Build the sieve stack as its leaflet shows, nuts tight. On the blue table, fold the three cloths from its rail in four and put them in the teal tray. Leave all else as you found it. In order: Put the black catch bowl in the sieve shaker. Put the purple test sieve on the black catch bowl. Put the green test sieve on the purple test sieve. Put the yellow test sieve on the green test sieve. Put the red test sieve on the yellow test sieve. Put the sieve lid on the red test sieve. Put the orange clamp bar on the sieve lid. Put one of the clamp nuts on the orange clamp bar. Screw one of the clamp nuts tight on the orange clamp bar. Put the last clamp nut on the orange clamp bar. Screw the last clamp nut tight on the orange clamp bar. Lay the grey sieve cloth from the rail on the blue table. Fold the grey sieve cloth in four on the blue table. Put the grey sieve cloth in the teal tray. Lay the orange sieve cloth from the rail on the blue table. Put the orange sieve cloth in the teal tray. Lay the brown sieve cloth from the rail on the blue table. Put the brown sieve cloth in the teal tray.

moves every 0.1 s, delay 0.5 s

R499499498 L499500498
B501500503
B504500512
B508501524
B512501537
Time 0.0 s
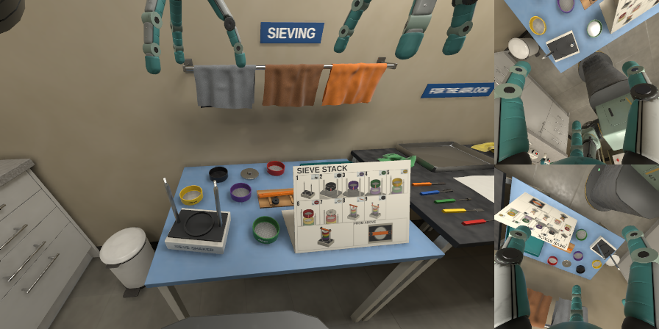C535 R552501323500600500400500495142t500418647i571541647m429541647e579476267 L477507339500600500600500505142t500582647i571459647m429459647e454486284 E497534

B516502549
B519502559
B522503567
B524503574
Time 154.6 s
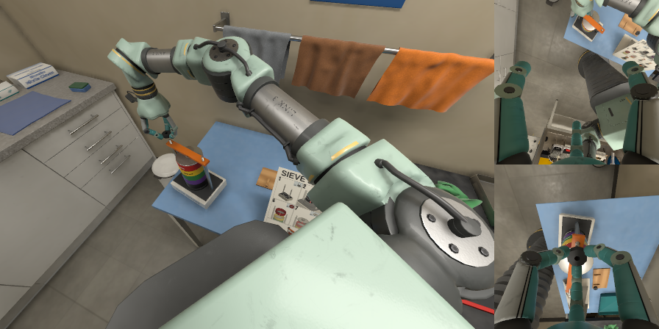C553 R430609367500600500581500558025t500480646i519511646m482511646e494541338 L426500317500600500585500553142t500582647i571459647m429459647e433479257 E468552

R501500498
R500501499
R500503499
R501503498
R502503498
R502503498
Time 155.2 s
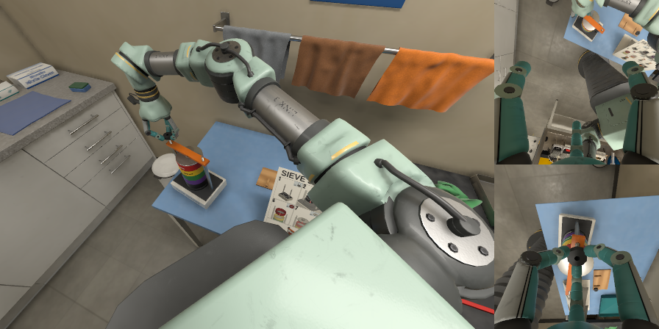C553 R431610367500600500582500558025t500480646i519511646m482511646e495542338 L426500317500600500585500553142t500582647i571459647m429459647e433479257 E468552

R502503498
R502503498
R501502498
R501503498
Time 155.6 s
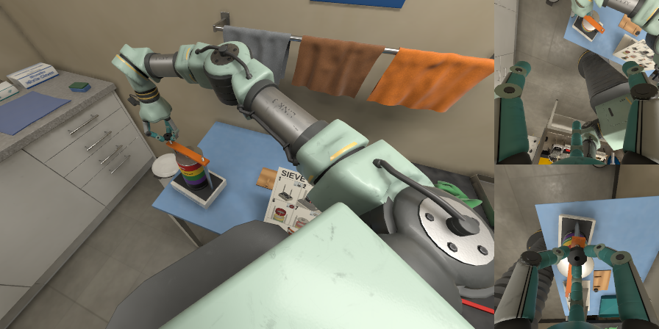C553 R430611367500600500582500558025t500480646i519511646m482511646e495543338 L426500317500600500585500553142t500582647i571459647m429459647e433479257 E468552

R501503498
R502503498
R502503498
R502503498
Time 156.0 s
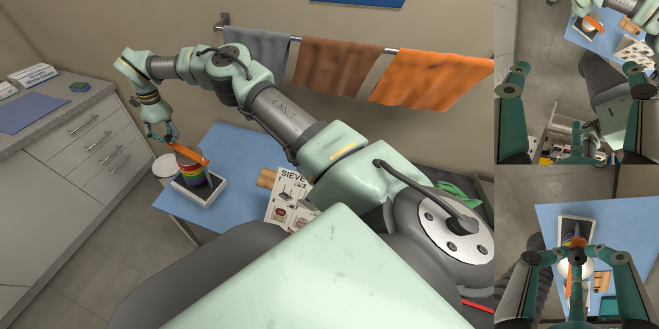C553 R431613367500600500582500558025t500480646i519511646m482511646e495544338 L426500317500600500585500553142t500582647i571459647m429459647e433479257 E468552

R502503498
R501502498
R501501498
hold
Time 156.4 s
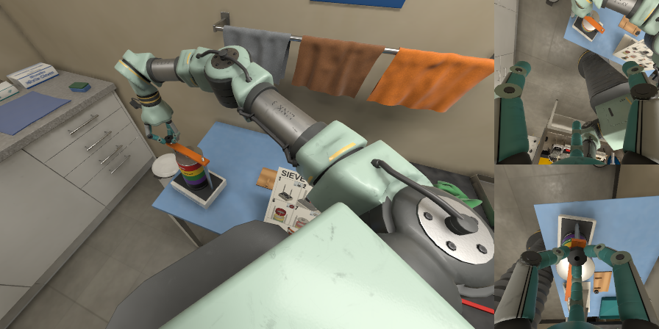C553 R430614367500600500582500558025t500480646i519511646m482511646e495545338 L426500317500600500585500553142t500582647i571459647m429459647e433479257 E468552

hold
hold
R502499498
R502500498
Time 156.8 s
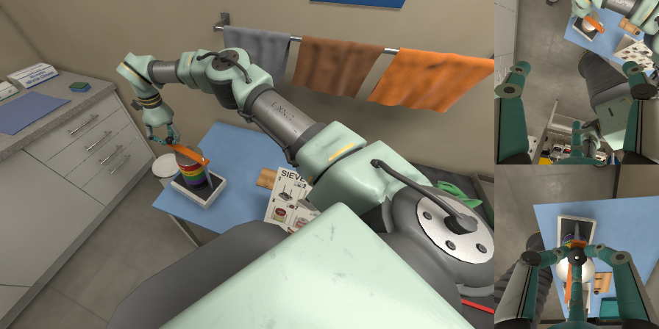C553 R430616367500600500582500558025t500480646i519510646m482511646e495546338 L426500317500600500585500553142t500582647i571459647m429459647e433479257 E468552

hold
R502501498
hold
hold
hold
hold
hold
Rt500508497i489494495m511493494
hold
hold
hold
hold
Rt500507497m510494495
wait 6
R501500498500504500500
R501500498500510500500
R502500498500515500500
R502500498500518500500
R502500498500519500500
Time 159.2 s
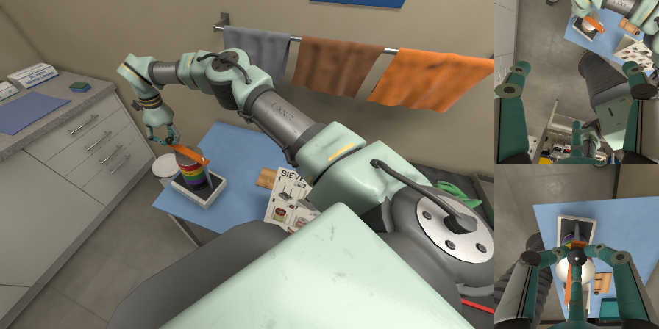C553 R430616368500600500582500558025t500480646i519510646m482510646e495546338 L426500317500600500585500553142t500582647i571459647m429459647e433479257 E468552

R501500498500520499500
R502500498500520499500
R502500498500520500500i489495496
R502500498500520500500
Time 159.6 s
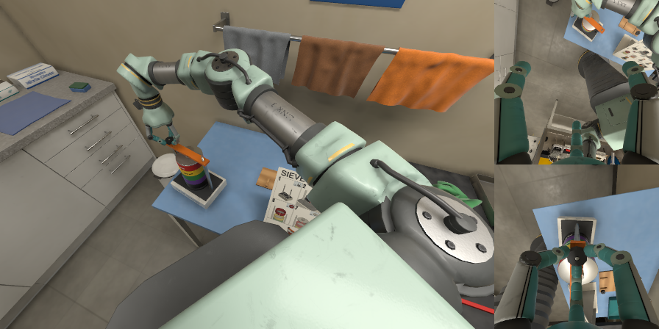C553 R430616368500600500589500546025t500479646i519510646m483510646e495546338 L426500317500600500585500553142t500582647i571459647m429459647e433479257 E468552

R502500498500520500500
R502500498500520500500
R502501498500520500500
R502501498500520500500
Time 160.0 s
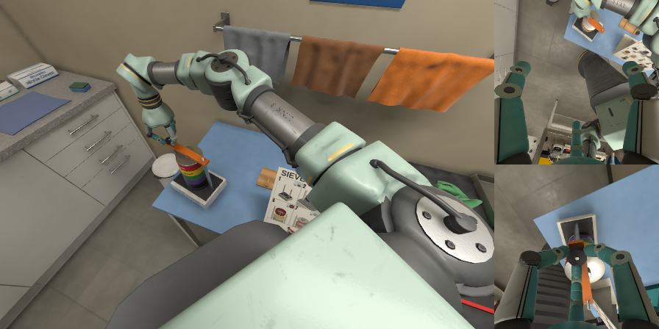C553 R430616368500600500597500524025t500479646i519510646m483510646e494546338 L426500317500600500585500553142t500582647i571459647m429459647e433479257 E468552

R502501498500520500500
R502500498500520500500
R502500498500520500500
R502501498500520500500
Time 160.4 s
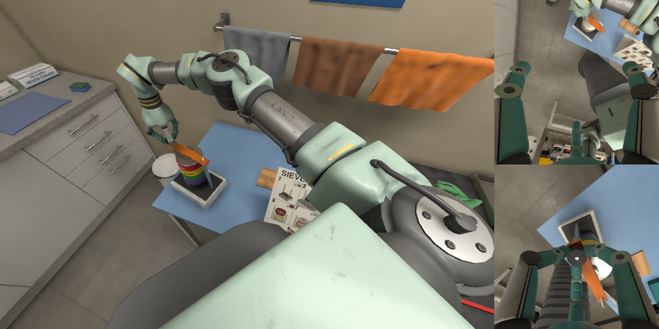C553 R430616367500600500600500501025t500479646i519510646m483510646e495546338 L426500317500600500585500553142t500582647i571459647m429459647e433479257 E468552

R502501498500520500500
R502501498500516500500
hold
hold
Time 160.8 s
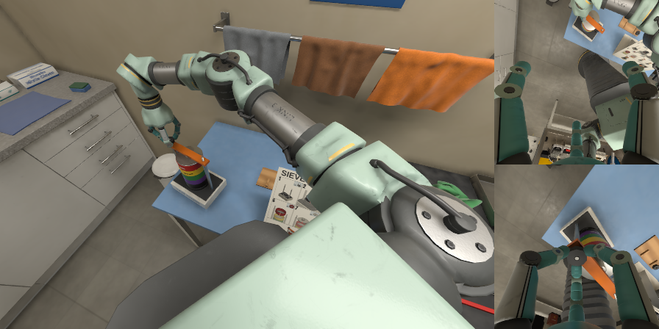C553 R430616367500600500597500477025t500479646i519510646m483510646e495547338 L426500317500600500585500553142t500582647i571459647m429459647e433479257 E468552

hold
hold
R502500498500510500500
R502500498500526500500
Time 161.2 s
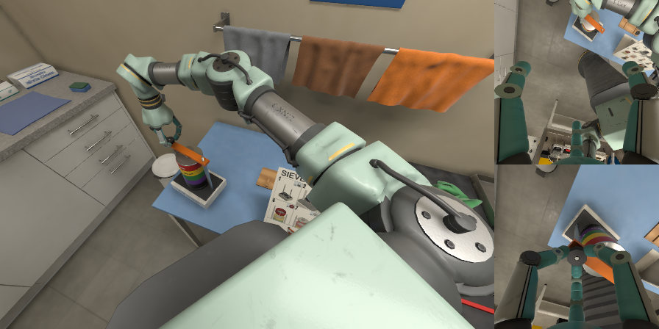C553 R430616368500600500591501459025t500479646i519510646m483510646e495547338 L426500317500600500585500553142t500582647i571459647m429459647e433479257 E468552

R502500498499540500500
R502501499499547500500
R502501499499550500500i489496495m509494496
R502500498500551499500
R502500498500551499500
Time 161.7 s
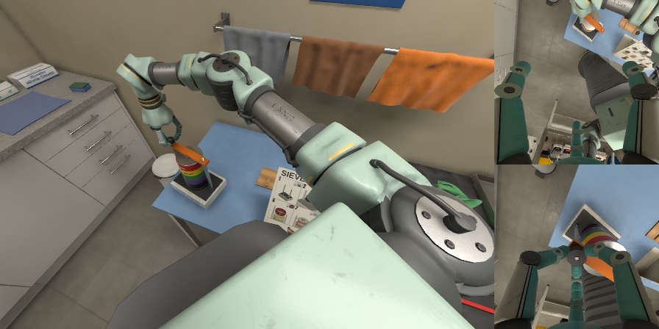C553 R430616368500600501589501454025t500479646i519510646m483510646e495547338 L426500317500600500585500553142t500582647i571459647m429459647e433479257 E468552

R502500498500550500500
R502500499500550500500
R502500499500550500500
R502500498500551500500
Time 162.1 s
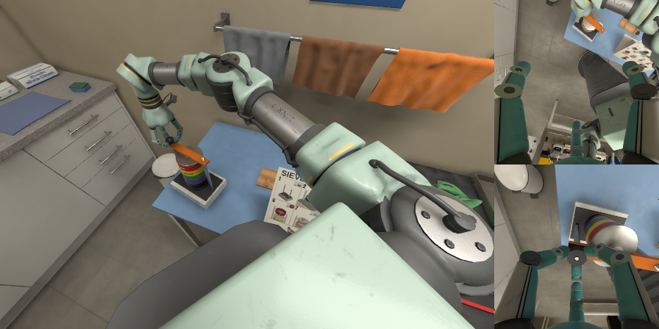C553 R430616368500600500552500414025t500479646i519510646m482510646e494548338 L426500317500600500585500553142t500582647i571459647m429459647e433479257 E468552

R502500498500551500500
R502500498500550500500
R502500498500550500500
R503500498500550500500
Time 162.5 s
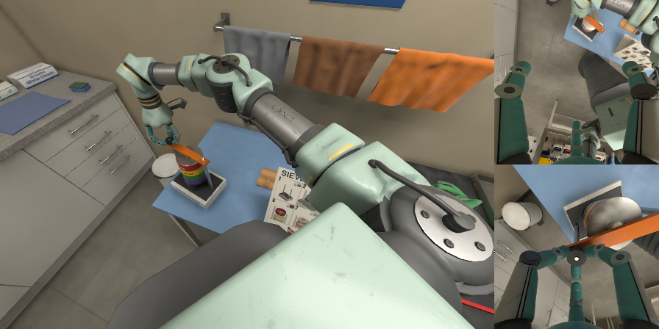C553 R430616368500600500495500400025t500479646i518510646m482509646e494548338 L426500317500600500585500553142t500582647i571459647m429459647e433479257 E468552

R503500498500551500500
R503500498500551500500
R502500498500550500500
R503500498500550500500
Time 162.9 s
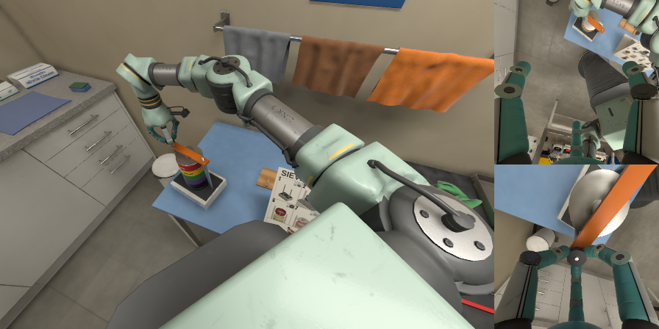C553 R430616368500600500439500421025t500479646i518510646m482509646e494549338 L426500317500600500585500553142t500582647i571459647m429459647e433479257 E468552

R503500498500550500500
R503500498500550500500i491494496m511494495
R502500498500541500500
R502500498500525500500
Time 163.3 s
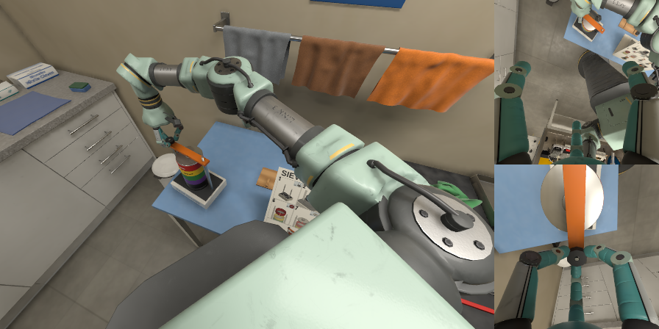C553 R430616368500600500405500469025t500480646i518511646m482510646e495549338 L426500317500600500585500553142t500582647i571459647m429459647e433479257 E468552

hold
hold
hold
R502499498500500500500t500505498i492496497m508495496
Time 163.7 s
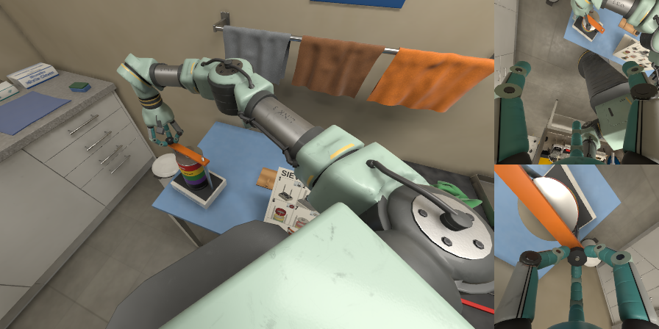C553 R431616368500600500404500528025t500480646i519511646m482510646e495550339 L426500317500600500585500553142t500582647i571459647m429459647e433479257 E468552

Rt500502499i497499499m503498499
Rt500499500i501500500m499500500
Rt500498500i502501500m498501500
Rt500497500i502501500m497502500
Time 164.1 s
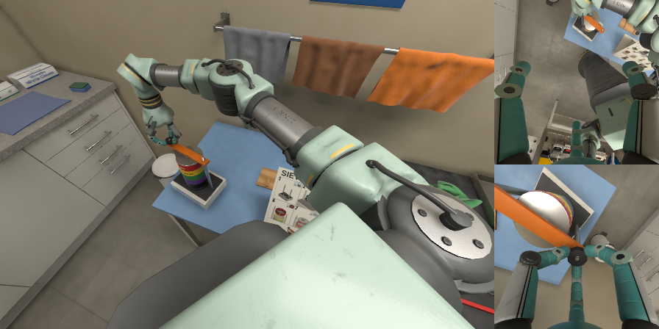C553 R431616368500600500409500542027t500480646i520511646m482511646e495550339 L426500317500600500585500553142t500582647i571459647m429459647e433479257 E468552

Rt500496500i503501500m497502500
R501498498i502501500
Rt500497500i501501500m497501500
Rm498501500
hold
Ri501501500
Rt500499500
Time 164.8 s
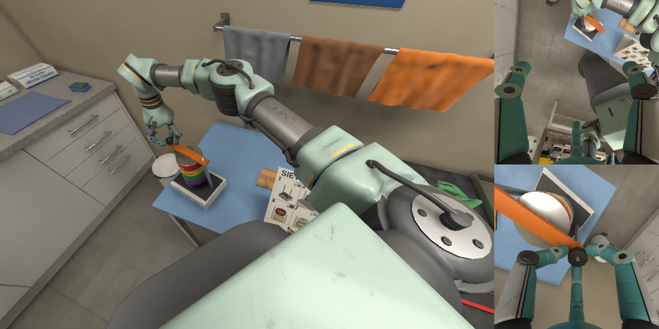C553 R431616368500600500409500542034t500476646i523512646m479512646e495550339 L426500317500600500585500553142t500582647i571459647m429459647e433479257 E468552

Rt500499501
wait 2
R501498498500493500500
R501499498500481500500
R501499498500469500500
R502499498500463500500
R502498497500461500500
R502498497500461500500
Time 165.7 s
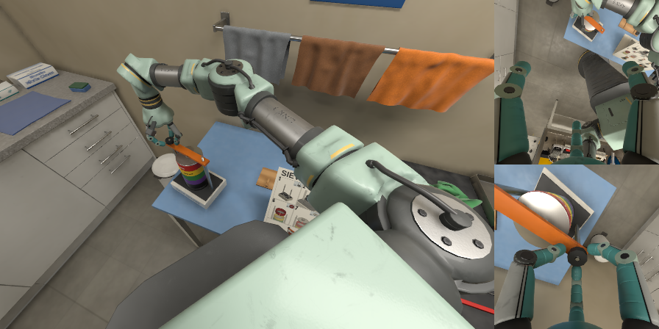C553 R431616368500600500409500540039t500472647i524514646m477513646e495550338 L426500317500600500585500553142t500582647i571459647m429459647e433479257 E468552

R502498497500462500500
R501499498500462500500
R501499498500462500500
R501499498500461500500
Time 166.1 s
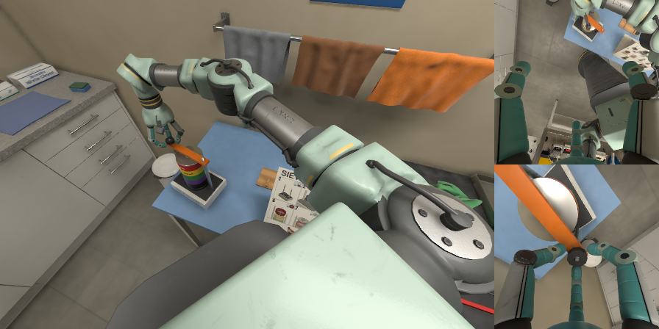C553 R430616368500600500400500502039t500472647i524514646m477513646e495550338 L426500317500600500585500553142t500582647i571459647m429459647e433479257 E468552

R501498498500461500500
R501498497500461501500
R502498498500462501500
R502499498500462500500
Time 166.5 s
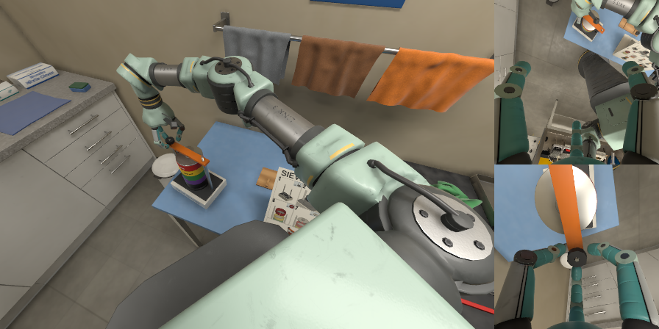C553 R430616368500600500410500457039t500472647i524514646m477513646e495549338 L426500317500600500585500553142t500582647i571459647m429459647e433479257 E468552

R502499498500462500500
R501499498500461500500
R502498498500461500500
R501498498500461500500
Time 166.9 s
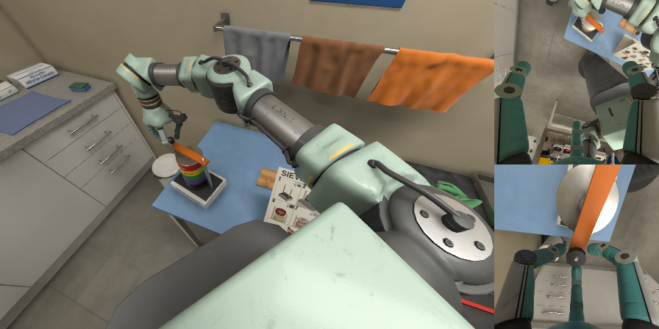C553 R430616368500600500439500421039t500472647i524514646m477513646e495548339 L426500317500600500585500553142t500582647i571459647m429459647e433479257 E468552

R501498498500461500500
R501499498500462500500
R502499499501462500500
R502499498500462500500
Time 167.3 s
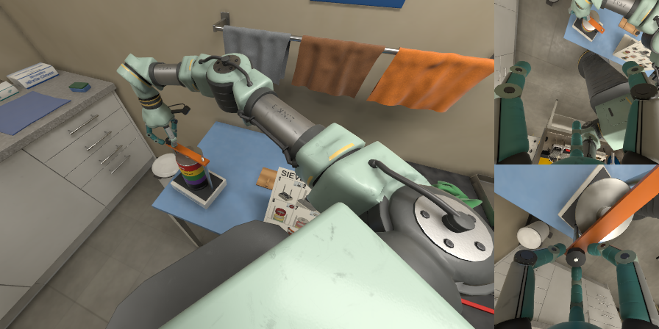C553 R430616368500600500481500402039t500472647i524514646m477513646e495548338 L426500317500600500585500553142t500582647i571459647m429459647e433479257 E468552

R502499498500461500500
R502499498500461500500
R501498498500461501500
R501498498500462501500
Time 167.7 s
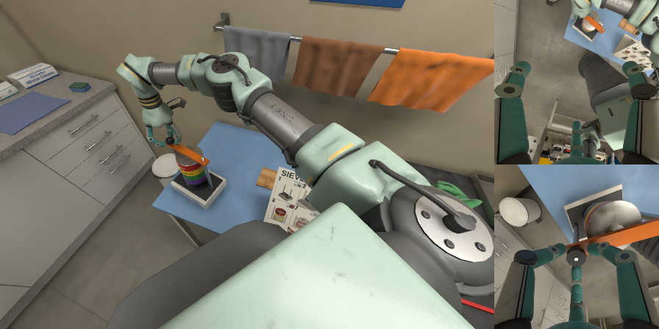C553 R430616368500600500527500404039t500472647i524514646m477513646e494547338 L426500317500600500585500553142t500582647i571459647m429459647e433479257 E468552

R502498499500462500500
R502499498500468500500
hold
R501498498500492500500
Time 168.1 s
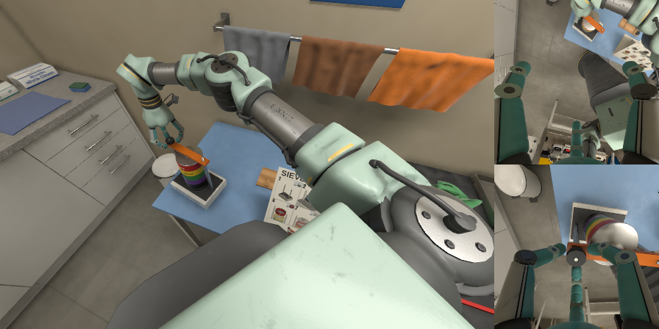C553 R430616368500600500568500426039t500472647i524514646m477513646e494547338 L426500317500600500585500553142t500582647i571459647m429459647e433479257 E468552

hold
R501498498
hold
hold
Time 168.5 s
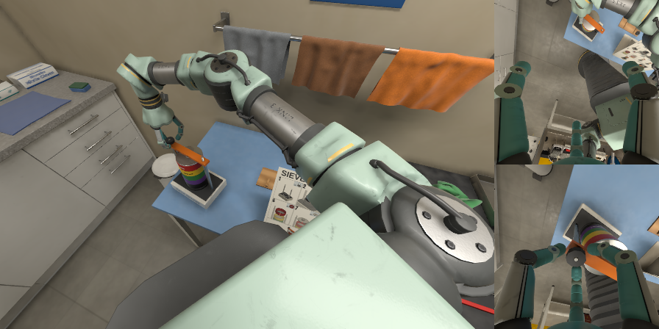C553 R430616368500600500590500457039t500472647i524514646m477513646e494546338 L426500317500600500585500553142t500582647i571459647m429459647e433479257 E468552

hold
Rt500505500i496498500m504498500
hold
Rt500506500m504498500
Rt500505500i496498500m504498500
Rt500506500m504498500
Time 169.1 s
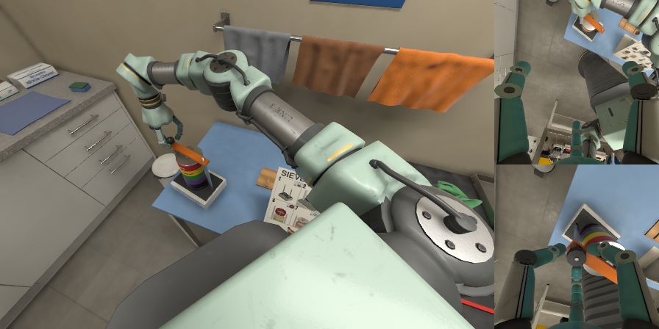C553 R430616368500600500591500458039t500472647i524514646m477513646e494546338 L426500317500600500585500553142t500582647i571459647m429459647e433479257 E468552

R502499498t500500499i496498500m500499500
Rt500504498i497498499m503498498
Rt500507497i493496497m508495496
Rt500508497i493496496
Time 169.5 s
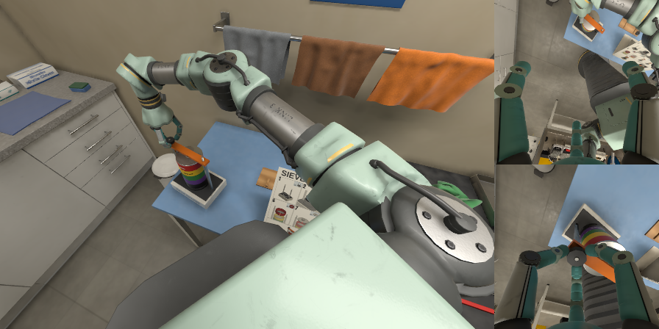C553 R430616368500600500591500458028t500479647i519511647m481511647e494546338 L426500317500600500585500553142t500582647i571459647m429459647e433479257 E468552

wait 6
R502498498500509500500
R502498498500525500500
R502498498500540500500
R502498498501547500500
R502498498501549500500
R502498498500550500500
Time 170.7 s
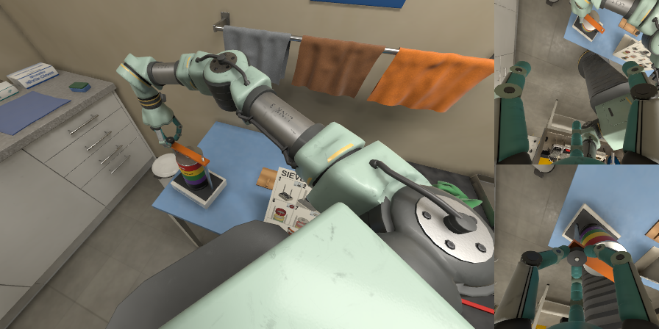C553 R430616368500600500590500457026t500479647i519511646m482511646e494546338 L426500317500600500585500553142t500582647i571459647m429459647e433479257 E468552

R503498499500550500500
R503498499500550500500
R503498498500550500500
R502498498500550500500
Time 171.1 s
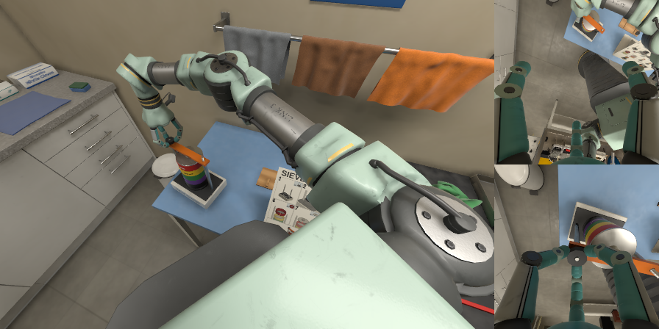C553 R430616368500600500558500419026t500479647i519511646m482511646e494547338 L426500317500600500585500553142t500582647i571459647m429459647e433479257 E468552

R502498498500550500500t500508497i491496496m508494496
R502498498500550500500t500509496i490495495m509493495
R502498498500550500500
R502498498500550500500
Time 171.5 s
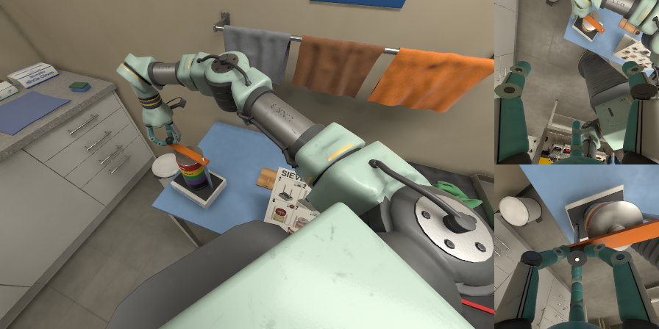C553 R430616368500600500502500400026t500480647i519511646m482511646e495547338 L426500317500600500585500553142t500582647i571459647m429459647e433479257 E468552

R502498498500550500500i490495496
R502498498500550500500
R502498498500550500500
R502498498500550500500t500506498i493496497m506495497
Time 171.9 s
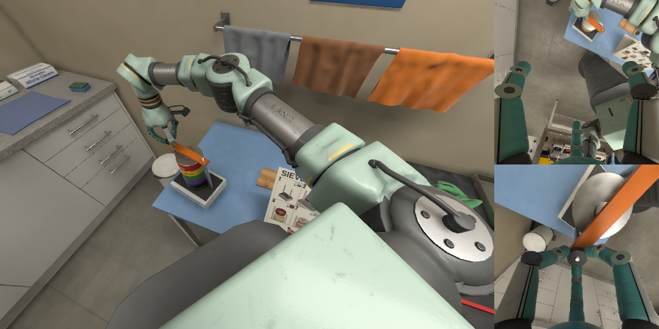C553 R430616368500600500445500416025t500480646i518511646m482510646e494548338 L426500317500600500585500553142t500582647i571459647m429459647e433479257 E468552

R502498498500550500500
R502498498500550500500
R502498498500550500500
R502498498500541500500
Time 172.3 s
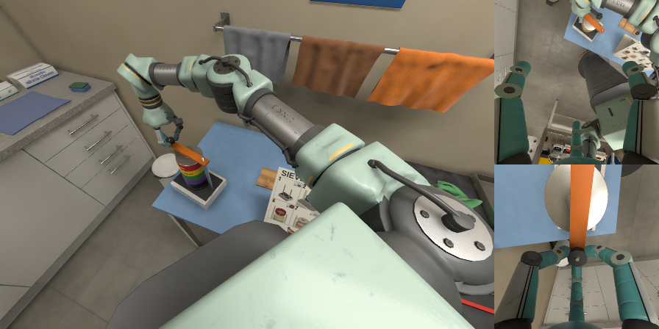C553 R430616368500600500408500462025t500480646i519511646m482510646e495548338 L426500317500600500585500553142t500582647i571459647m429459647e433479257 E468552

R501498498501525500500
hold
R501498498
R501498498500500500500
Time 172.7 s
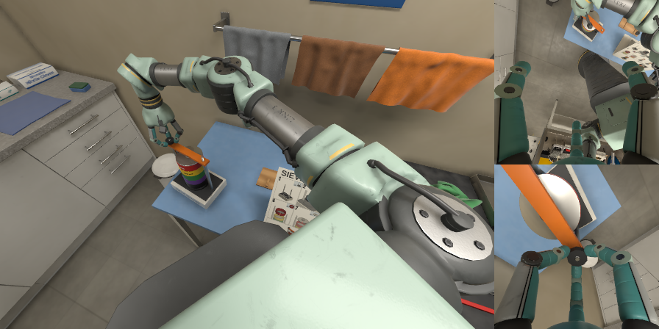C553 R431616368500600500402500521026t500480647i519511646m482510646e495549338 L426500317500600500585500553142t500582647i571459647m429459647e433479257 E468552

Ri492497497m507497498
hold
hold
Rt500504499i496498499m503498499
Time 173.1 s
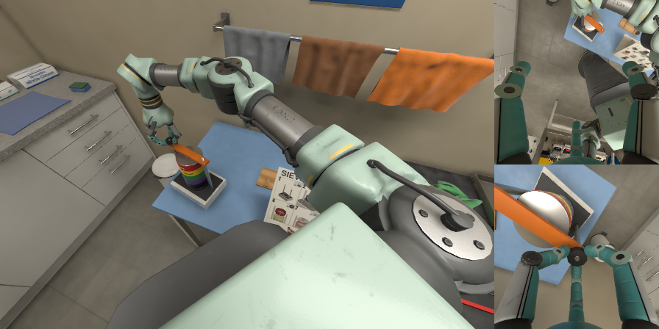C553 R430616368500600500409500542026t500480647i519511646m482510646e495549338 L426500317500600500585500553142t500582647i571459647m429459647e433479257 E468552

Rt500499500i500499500m500500499
Rt500498500i501501500m499501500
Rt500497500i502502500m498501500
Rt500497500i503502500m497502500
Rt500495500i504502500m496503500
R502499498i502501500
hold
Rm499501500
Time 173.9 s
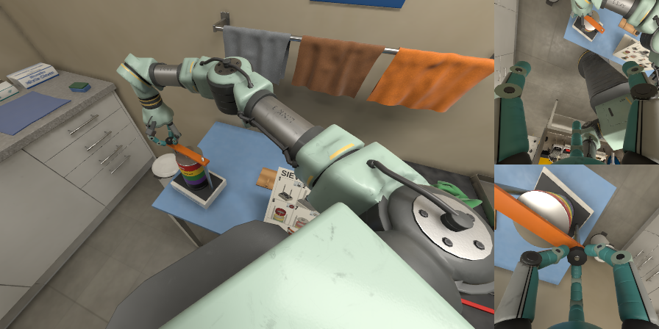C553 R430616368500600500409500541029t500477647i521511647m481510646e495549338 L426500317500600500585500553142t500582647i571459647m429459647e433479257 E468552

hold
hold
hold
R502499498500493500500
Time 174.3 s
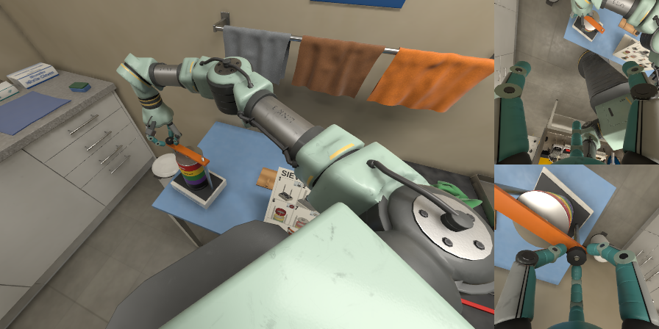C553 R430616368500600500409500541038t500472647i524513647m477513646e495549338 L426500317500600500585500553142t500582647i571459647m429459647e433479257 E468552

R502499497500481500500
R501498497500469500500
R501498498500463500500
R501498498500461500500
R502499498500462500500
R502498498500462500500
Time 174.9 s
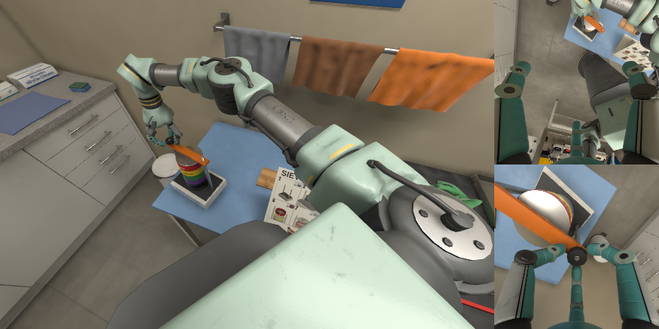C553 R431616368500600500406500534039t500472647i524513647m477514646e495549338 L426500317500600500585500553142t500582647i571459647m429459647e433479257 E468552

R502498498500462500500
R501498498500461500500
R501499498500461500500
R501499498500461500500
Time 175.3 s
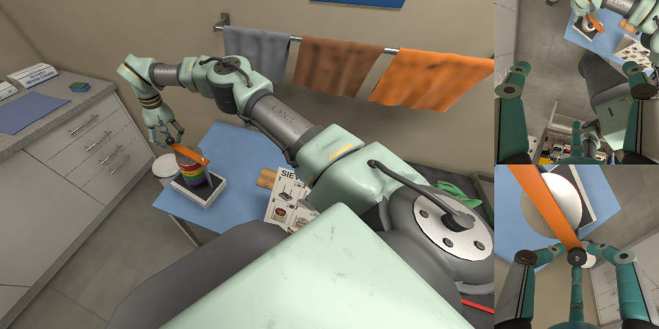C553 R430616368500600500401500490039t500472647i524513647m477514646e495549338 L426500317500600500585500553142t500582647i571459647m429459647e433479257 E468552

R502499498500462501500
R502498498500462501500
R502498498500462500500
R501498498501461500500
